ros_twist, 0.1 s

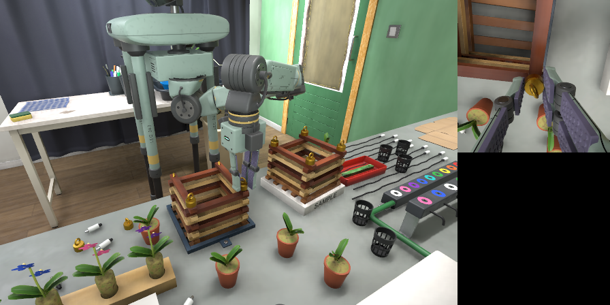R 670 -37 137, 0 0 -100, -10 99 0, 22. Base. Camera 1097 -297 471, -79 41 -46, 47 88 -1

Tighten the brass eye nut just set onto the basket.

twist: {linear: {x: 0.000, y: 0.000, z: 0.000}, angular: {x: 0.00, y: 0.00, z: -2.19}}
gripper: {position: 0.018}
cmd_vel: {linear: {x: 0.000, y: 0.000}, angular: {z: 0.00}}
